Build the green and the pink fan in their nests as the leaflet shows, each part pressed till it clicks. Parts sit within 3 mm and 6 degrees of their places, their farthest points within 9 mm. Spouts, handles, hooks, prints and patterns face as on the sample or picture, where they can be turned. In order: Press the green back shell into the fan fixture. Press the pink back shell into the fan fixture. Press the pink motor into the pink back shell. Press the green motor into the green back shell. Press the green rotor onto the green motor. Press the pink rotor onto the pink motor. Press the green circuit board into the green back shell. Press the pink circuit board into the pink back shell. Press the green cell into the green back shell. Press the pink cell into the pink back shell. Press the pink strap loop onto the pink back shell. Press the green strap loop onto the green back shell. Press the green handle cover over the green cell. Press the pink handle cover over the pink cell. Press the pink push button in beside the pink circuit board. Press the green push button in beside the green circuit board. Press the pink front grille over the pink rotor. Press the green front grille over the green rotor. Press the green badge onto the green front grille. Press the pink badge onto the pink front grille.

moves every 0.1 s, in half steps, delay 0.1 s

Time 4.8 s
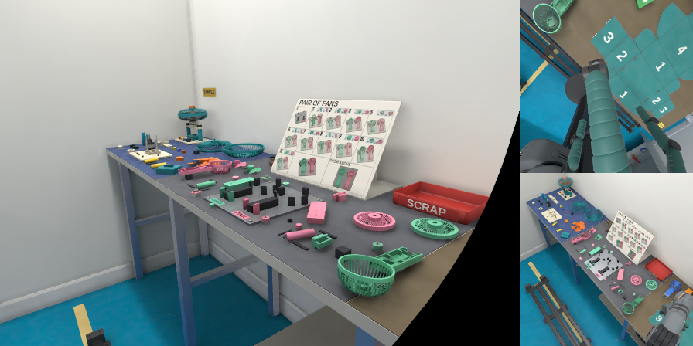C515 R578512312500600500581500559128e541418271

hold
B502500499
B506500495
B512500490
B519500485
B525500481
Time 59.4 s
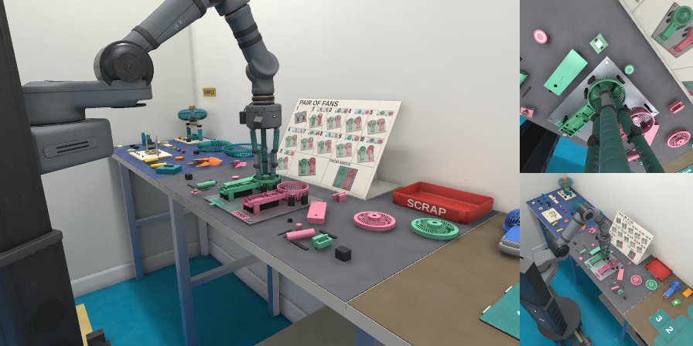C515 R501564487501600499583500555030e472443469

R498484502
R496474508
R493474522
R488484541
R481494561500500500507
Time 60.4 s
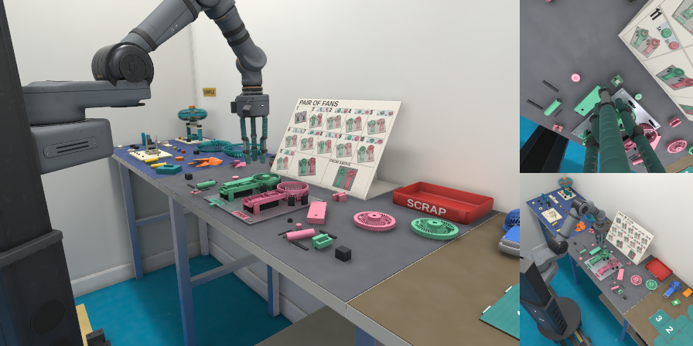C515 R492558513500600499583500555037e463443482

R468506598
R466508600
R466512600
R468518600
R468520598
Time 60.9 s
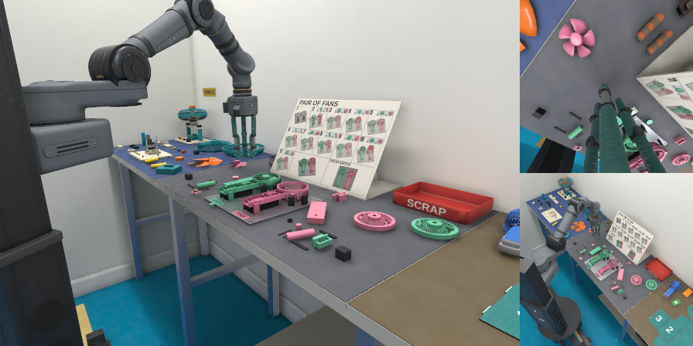C515 R483560540500600499583500555037e456452500

R468520598
R470518591
R476518579
R483512559
R490508539
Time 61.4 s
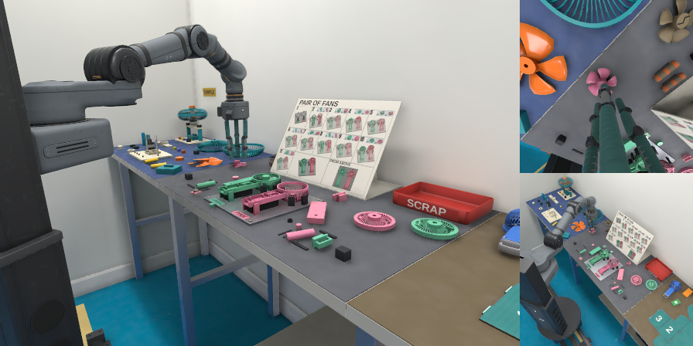C515 R475565564500600499583501555037e449470515

R497504522
hold
R500502502
hold
hold
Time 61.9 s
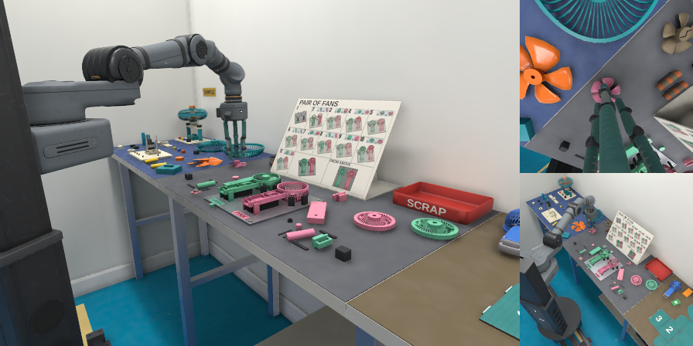C515 R474566567500600500583500555037e447475519

R500506502
R500512502
R500516500
R500516500
R500514500
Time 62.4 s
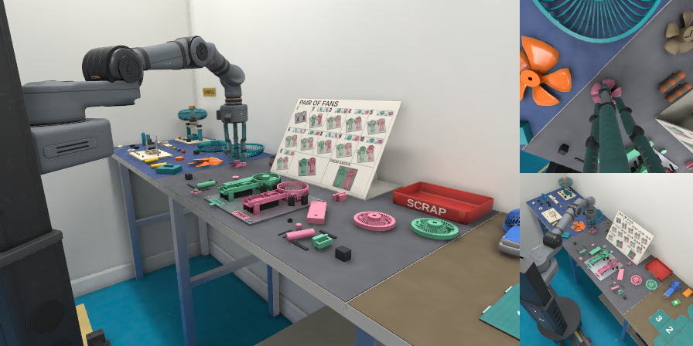C515 R474569568500600500583500555037e447477519

R500508500
R500504500
hold
R500500500
R500500500500500500472
hold
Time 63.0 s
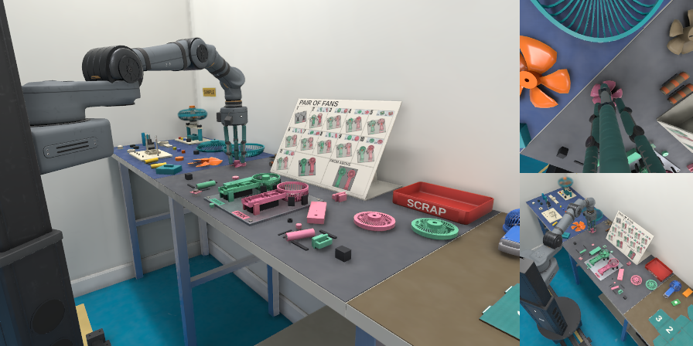C515 R474571568500600500583500555037e447478519

hold
hold
hold
hold
hold
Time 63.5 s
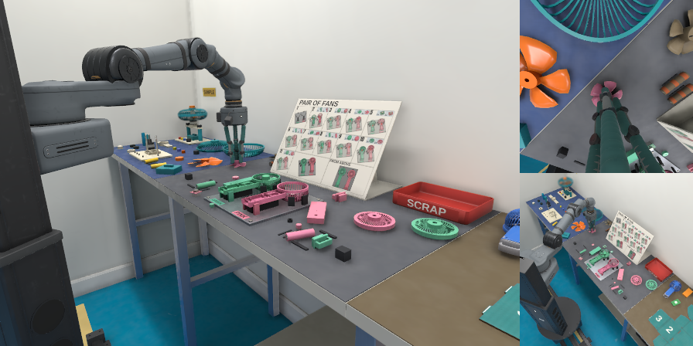C515 R474571568500600500583500555022e447478519

hold
hold
hold
R502486496
R505468488
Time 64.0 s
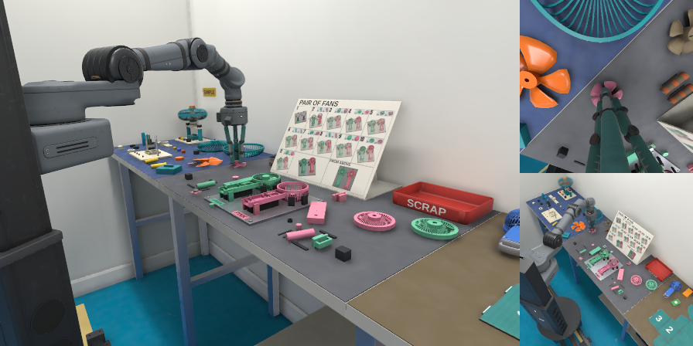C515 R474571568500600500583500555021e447478519

R515444467500498502500
R524430447500496502500
R533436422500496502500
R538456406498494500500
R543480396498494500500
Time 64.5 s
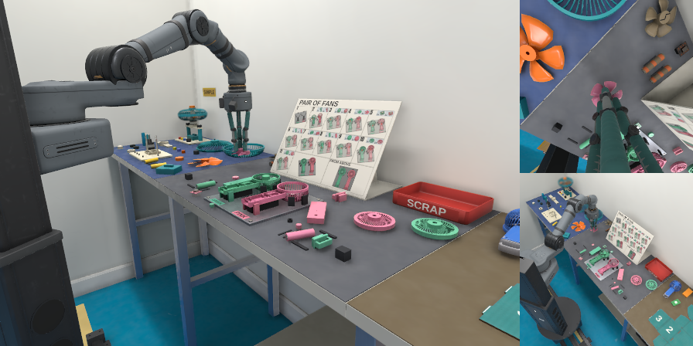C515 R480556554500600501582499558021e450461510

R543494396498494502500
R543500394498494502500
R543500394498492500500
R543500394498492500500
R543500396498494500500
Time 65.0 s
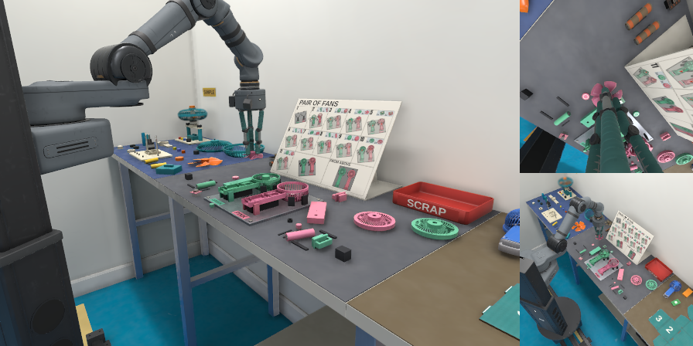C515 R492554526500600500578499563021e459447492

R545500396498494500500
R545500396500492500500
R545498396500492500500
R543500394498494502500
R543500396498494502500
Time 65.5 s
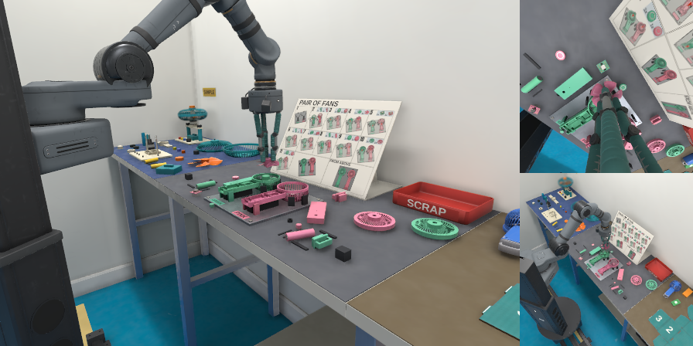C515 R504554498500600501573499568021e468442474

R545500396500494500500
R543502398500494498500
R540506402498494500500
R534514418498494500500
R527520437
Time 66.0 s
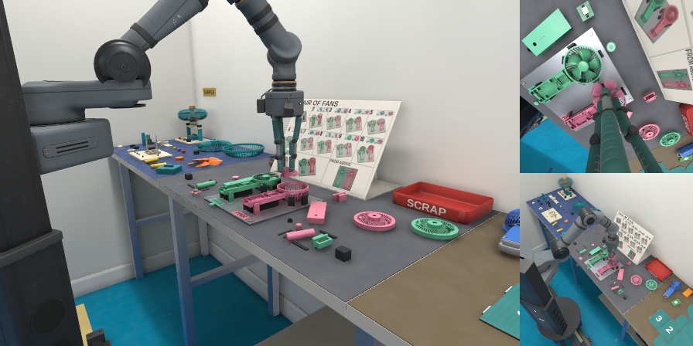C515 R515555470500600500569500572021e476441456

R516518461500498498500
R509512480
hold
R500504500
hold
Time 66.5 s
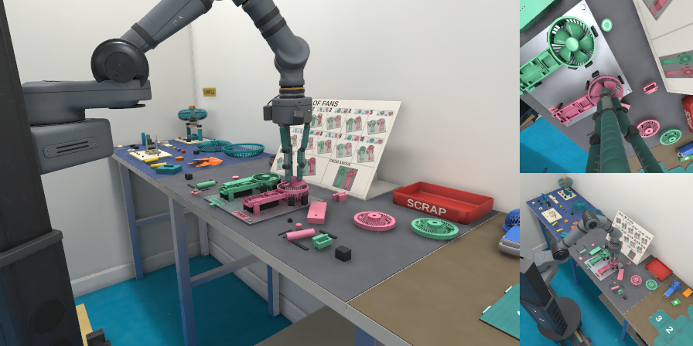C515 R519559463500600500568500573021e480443450

R500500500
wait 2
R500504500500490500500
R500506502500482500500
R500508502500488500500
R500508500
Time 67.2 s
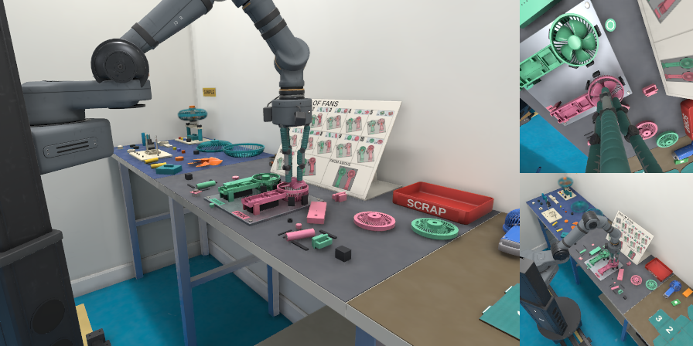C515 R519560463500600500563500578021e480444450

R500512500
R500516500
R500516500
R500514500
R500512500
